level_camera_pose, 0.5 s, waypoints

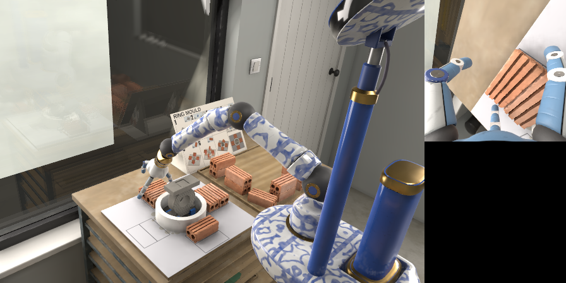R -198 914 1355, -35 87 36, 59 50 -63, 142, tips 0 -54 147, 81 46 141, -81 46 141. Base. Camera 984, 3 46 89, 100 -7 0
R450729589465587536559550437142t500500500i500500500m500500500 B500500500

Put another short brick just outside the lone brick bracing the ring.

R457718591467587538557550435142i501500500
